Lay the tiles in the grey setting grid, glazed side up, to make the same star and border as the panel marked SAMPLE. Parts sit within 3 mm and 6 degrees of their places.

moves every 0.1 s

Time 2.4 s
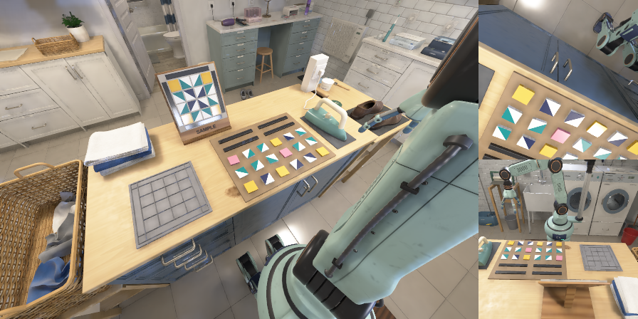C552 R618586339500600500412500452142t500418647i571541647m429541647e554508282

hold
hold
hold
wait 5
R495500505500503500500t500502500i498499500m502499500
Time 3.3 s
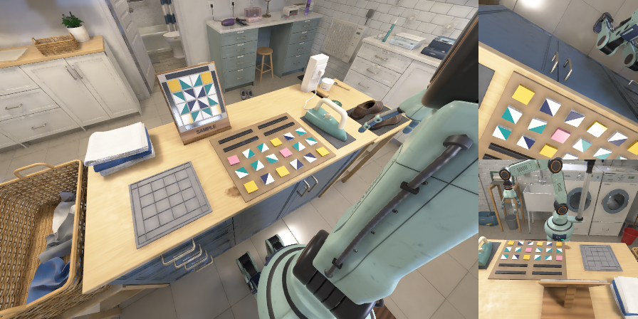C552 R618586339500600500412500452142t500418647i571541647m429541647e554508282

R488500511500507500500t500512500i490494500m510494500
R477501521500513500500i490494500m510494500
R468502529500518500500t500510499i491495499m509495499
R463504534500522500500t500507499i491495499m509495499
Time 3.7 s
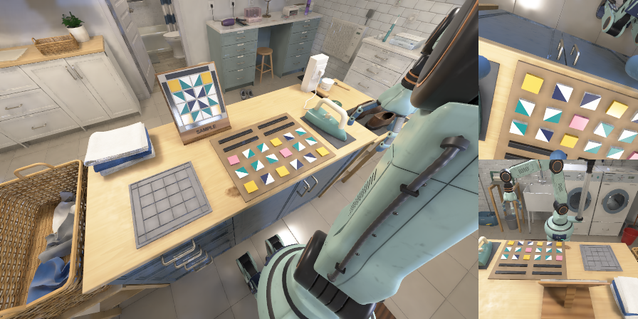C552 R607586349501600499404500474121t500431646i559534647m441534647e552508284

R461505536501524500500t500506500i490495500m510495500
R460507537501524501500t500506500i489494500m511494500
R461508536501523501500t500506500i489494500m511494500
R460510537501523501500t500507500i490494500m510494500
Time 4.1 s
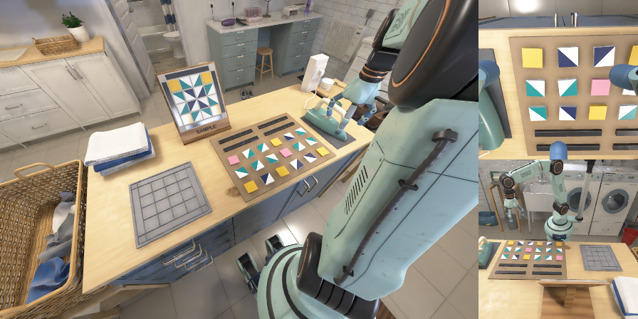C552 R589589365501600500400501510096t500439646i546527646m454527647e551510289

R460513536500524501500t500508500i490494499m510494499
R461515535500523501500t500508500i490494495m510494495
R461516536501523500500t500509500i490494492m510494492
R463518535501522500500t500509500i488493487m512493487
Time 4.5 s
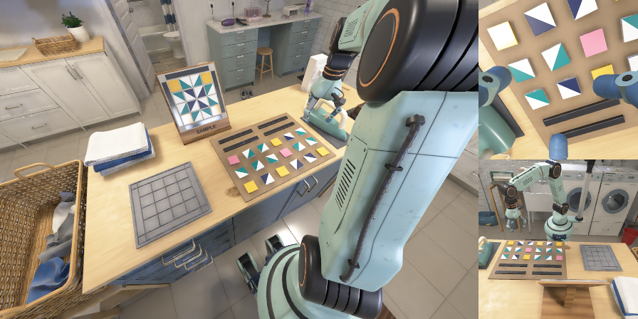C552 R572596381501600499410501544069t500450646i533519640m467519640e550514298

R464521533501522501500t500511496i489494490m511494490
R464524533501522501500t500512492i492495494m508495494
R465527533501521501500t500512489i497498498m503498498
R467530531501519500500t500513490i498498500m502498500
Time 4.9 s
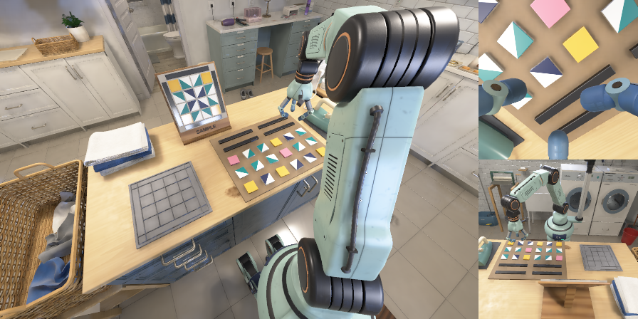C552 R557607395500600499429501570045t500465637i524514632m476514632e547521311

R468534529501519500500t500510494
R472539526501518501500t500505500i497498499m503498499
R476542523501515501500t500502501i489494494m511494494
R482543517501511500500t500496501i500501500m500501500
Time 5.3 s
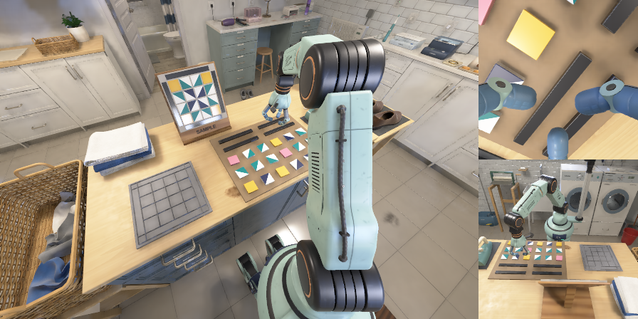C552 R545624406500600499448501585031t500472635i518510630m482510630e543532323

R488542512501508500500t500500498m498502502
R494533506t500502498i505503503m495503503
R498521502501501501500
R500510500
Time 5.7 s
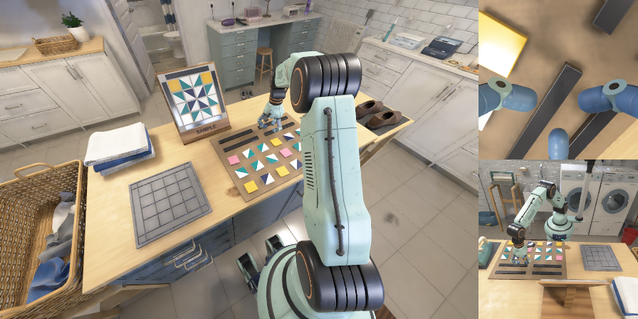C552 R542637408500600500453500588037t500473633i522513632m478513633e542539329

hold
hold
hold
R515504511
R529508521
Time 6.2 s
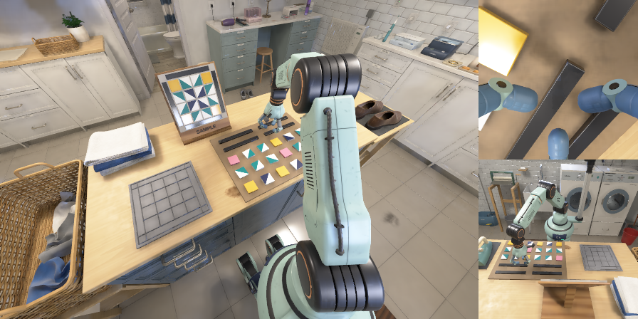C552 R545637411500600500453500588037t500473633i523513632m478513633e544541331

R530510522
R524509517
R516509511
R509509506
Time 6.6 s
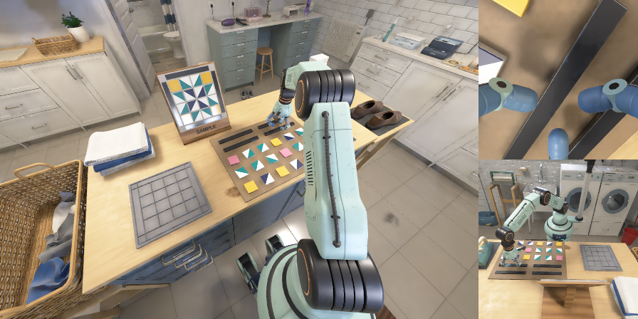C552 R555641417500600500453500588037t500473633i523513632m477513633e549550337

R504509503
R501508501
R500507500
R500505500
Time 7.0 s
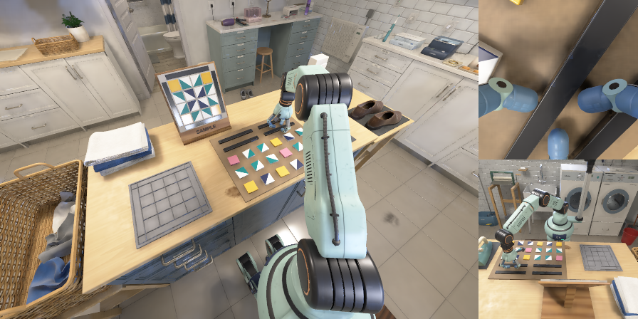C552 R556645419500600500453500588037t500473633i523513632m477513633e549552338

hold
hold
hold
Rt500514500i490494500m510494500
hold
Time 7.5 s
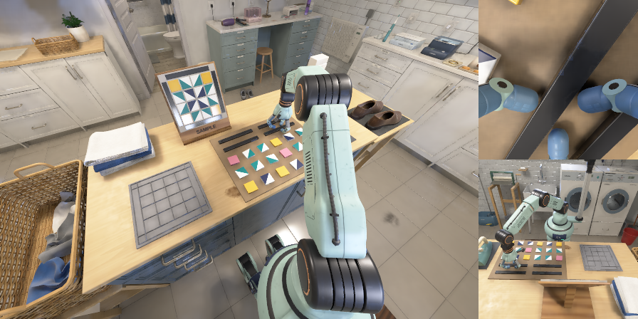C552 R556646419500600500453500588036t500474633i522513633m478513633e549552338

Rt500509500i489494500m511494500
Rt500500497i500498498m501498498
Rt500503495i498496495m502496495
Rt500506494i496494493m504494493
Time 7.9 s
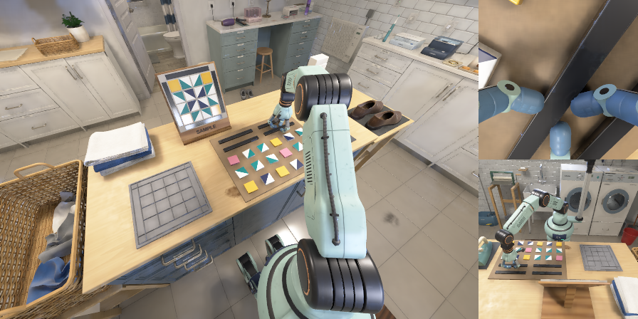C552 R556645419500600500453500588024t500478633i516511633m485511633e549552338

Ri494495494m506495494
Rt500508496i493494495m507494495
Ri494494496
hold
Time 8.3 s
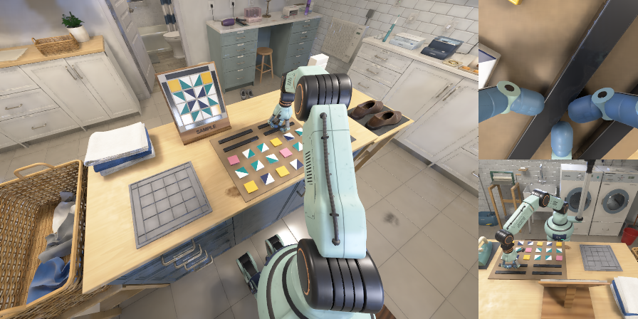C552 R556646419500600500453500588019t500479633i512511630m488511630e549552338

hold
R500492499
R498484497
R489474488
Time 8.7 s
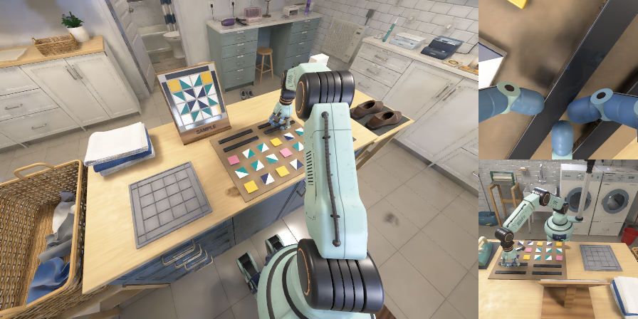C553 R556642418500600500453500588019t500479633i511510630m489510630e549550337

R478468477
R469474466
R463484460
R460491457
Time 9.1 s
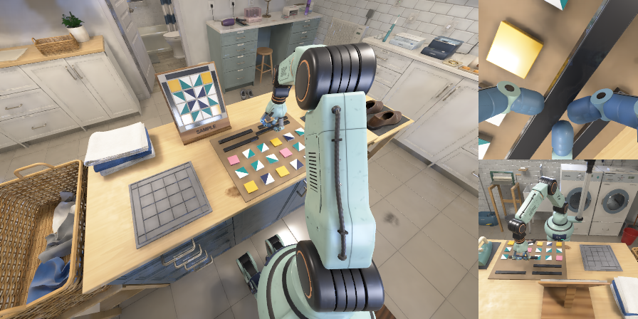C552 R541631402500600501453499588019t500479633i511510630m489510630e542534325

R459496455
R460499455
R460500456
R459500456
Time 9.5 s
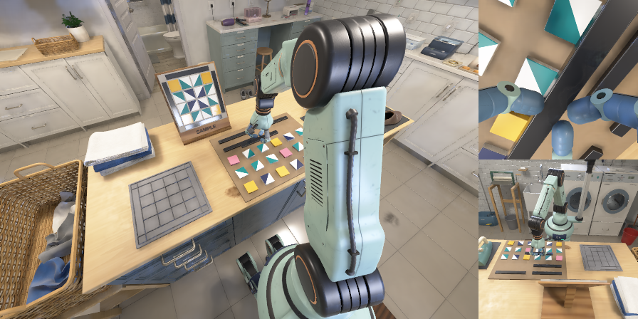C552 R523631383500600501453499588019t500479633i511510630m489510630e535523311

R459499456
R459499455
R460500456
R460500456
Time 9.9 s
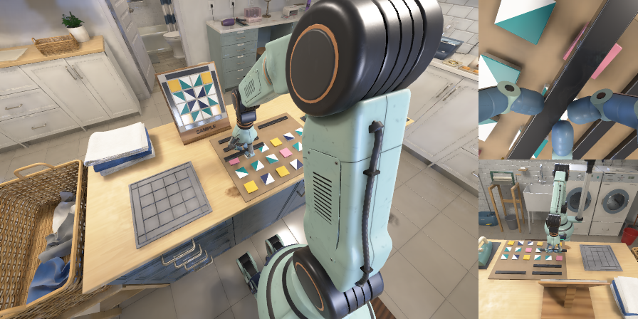C552 R507631365500600501453499588018t500479633i511510630m489510630e531517300

R459499455
R460499456
R459500456
R459500457
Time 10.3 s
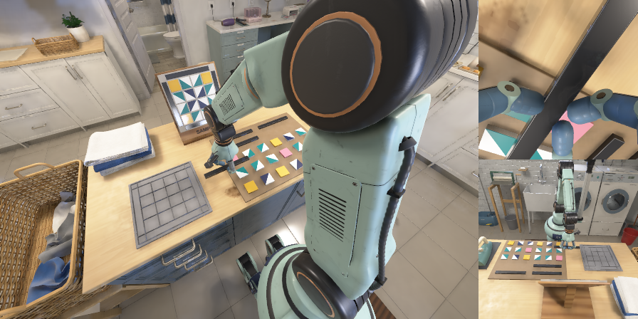C552 R487631343501600501453500588018t500479633i511510630m489510630e528513291

R459500456
R459500456
R459500455
R459500455
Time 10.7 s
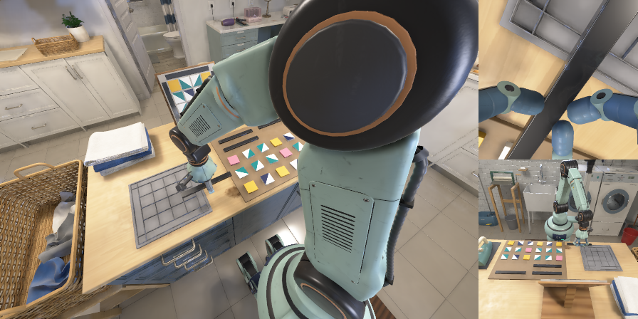C552 R472631326501600501453499588018t500479633i511510630m489510630e524512285

R458500455
R458501455
R459504456
R462510459
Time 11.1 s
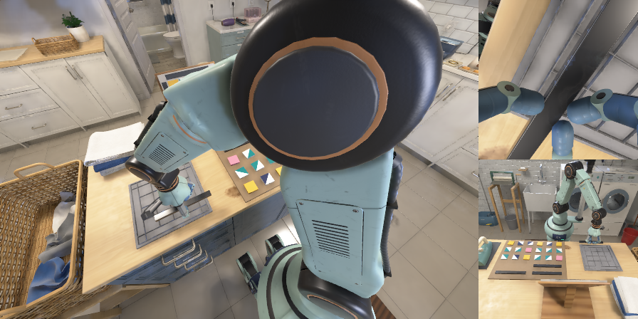C552 R452632304501600501453499588018t500479633i511510630m489510630e516514282

R466515464
R477516477
R487515488
R496508496
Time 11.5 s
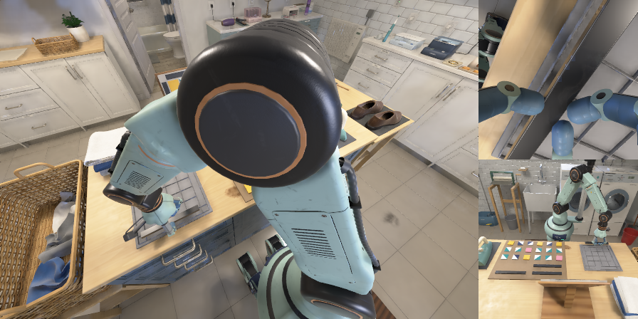C552 R444639295500600501453500588018t500479633i511510630m489510630e506518281

hold
R500500500
hold
R500502501
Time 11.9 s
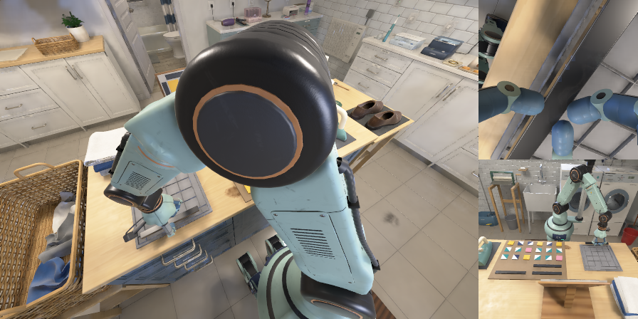C552 R443639295500600500453500588018t500479633i511510630m489510630e506518281

R501509503
R502516504499501500500
R502515503
R501509501
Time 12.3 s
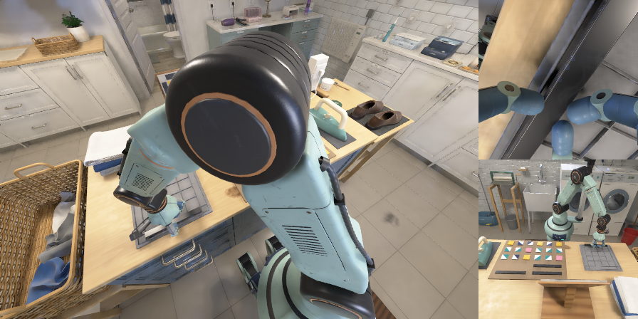C553 R444645296500600499454501589018t500479633i511510630m489510630e503520283

R500505500
R500503500
R500502500
hold
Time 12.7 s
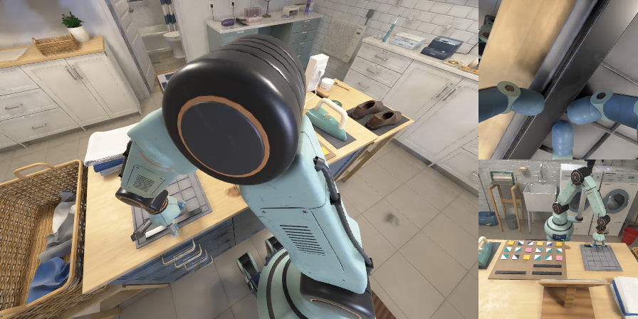C552 R444646296500600499454501589018t500479633i511511630m489511630e502521283

hold
Rt500504498i499497499m501497499
Rt500500501i500499500m500499500
R500500500t500498500i502501500m498501500
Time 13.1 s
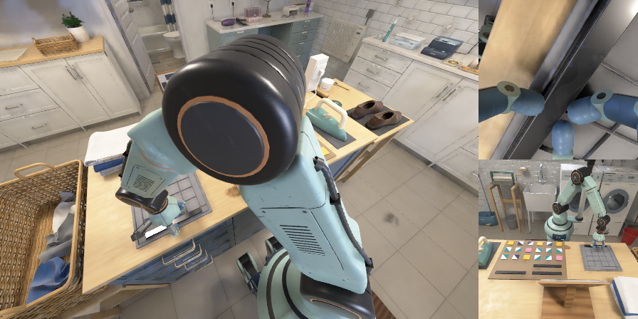C552 R444646296500600499454501589019t500479633i511511630m489511630e502521283

Rt500495500i504502500m496502500
Rt500492501i509504501m491504501
Rt500493501i509502502m491502502
Rt500497500i507501502m492501502
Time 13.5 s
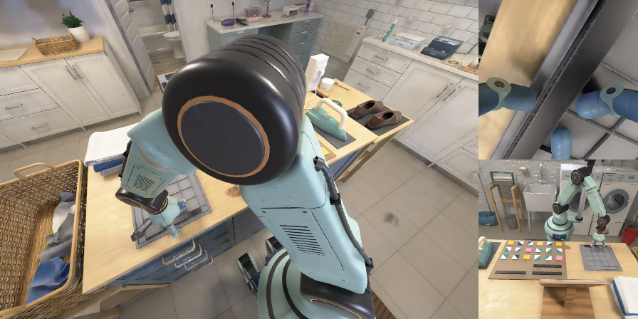C552 R444646296500600499453501589035t500471633i519514631m481514631e502521283

Rt500501499i504500501
hold
Rt500502500
Ri501500500
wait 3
R500499500
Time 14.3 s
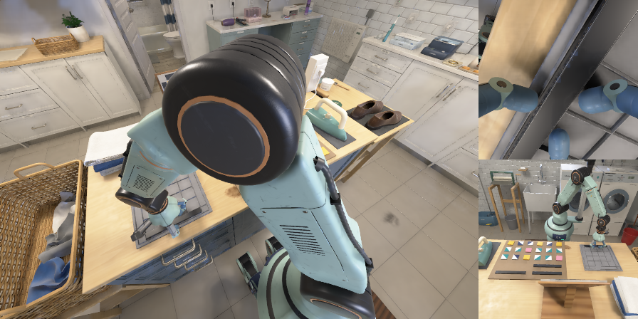C552 R444646296500600499453501589037t500473633i523514632m478514632e502521283

hold
R500495500
R500488500
R504480508
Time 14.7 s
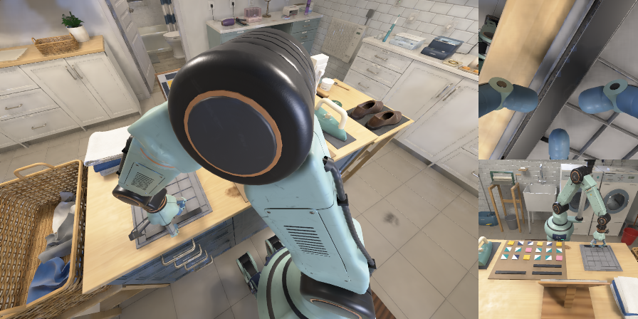C552 R444642297500600499453500588037t500473633i523514632m478514632e504520283

R511472521
R518473534
R523480545
R526490550
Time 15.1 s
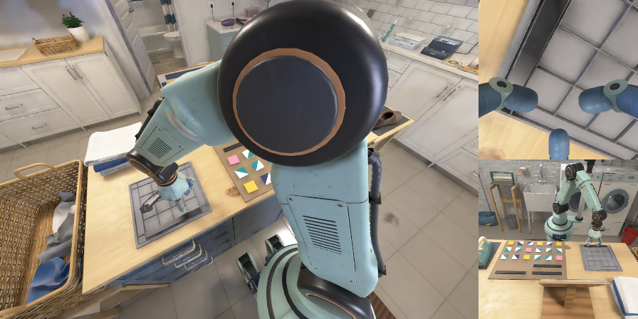C552 R453632313499600499453501588037t500473633i523514632m478514632e513516284

R526496551
R527499552
R527501552
R527501552
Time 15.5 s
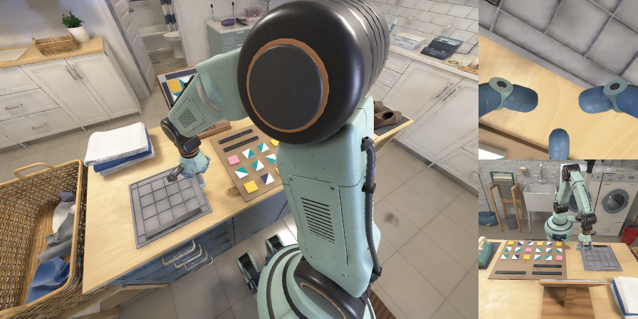C552 R465631336499600499453501588037t500473633i523514632m478514632e517516291

R527501552
R527501551502500499500
R527501551
R526501551
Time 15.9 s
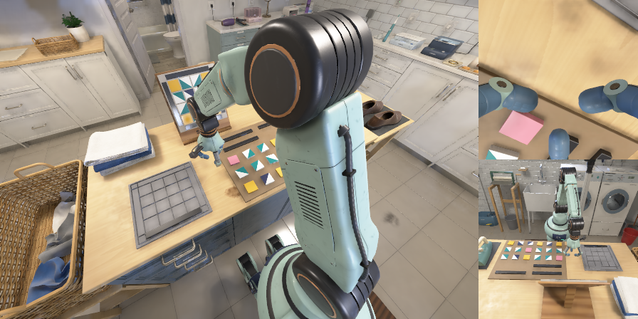C552 R477631358500600499453500588037t500473633i523514632m478514632e519520300

R527501553
R526504550
R524508546
R519511535
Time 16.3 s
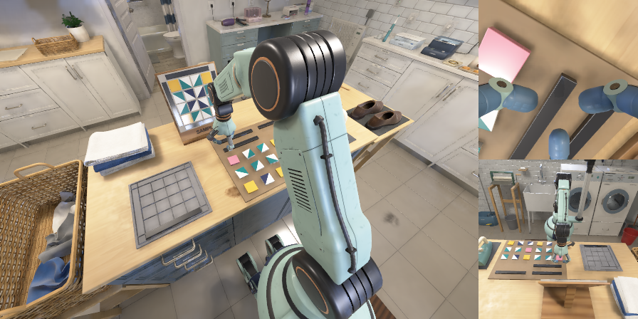C552 R488634379500600499453501589037t500473633i523514632m478514632e521527311

R512513521
R505511509
R501505503
hold
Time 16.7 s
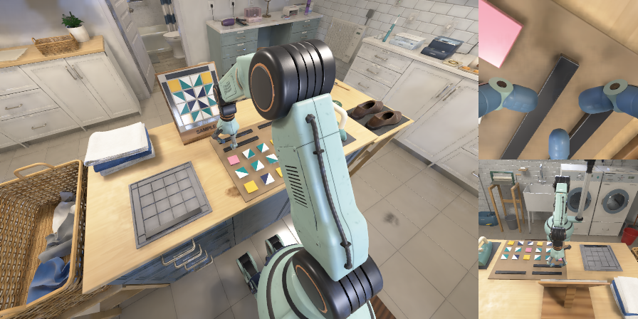C552 R490637384500600500453500588037t500473633i523514632m478514632e521531316

hold
hold
R515504508
R529507515
R530509516
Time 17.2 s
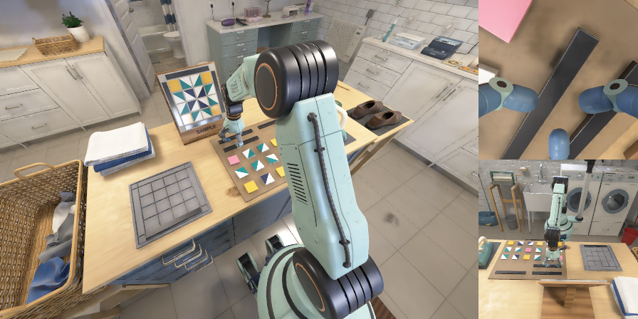C552 R498639388500600500453500588037t500473633i523514632m478514632e523532318

R522509512
R514509507
R509509504500499500500
R504509502
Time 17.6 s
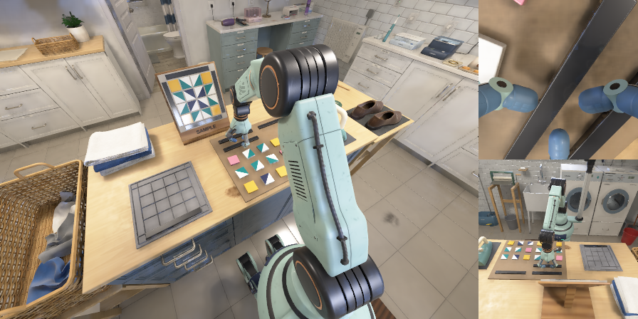C552 R504643391500600500453500588037t500473633i523514632m478514632e526534321

R501509501
R500507500
R500504500
hold
